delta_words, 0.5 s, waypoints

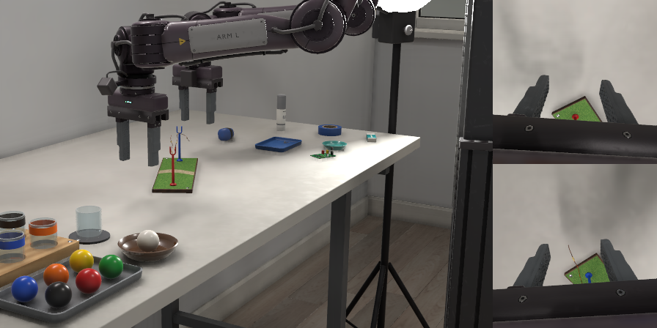R -109 368 1881, 1 100 0, 85 0 -52, 61. L -196 368 1488, 0 100 0, -82 0 57, 61. Base. Camera 1259, 0 25 97, 100 -1 0

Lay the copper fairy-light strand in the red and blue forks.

R right 8 up 56 away 13 tipaway 0 L left 7 up 58 near 12 B500500500
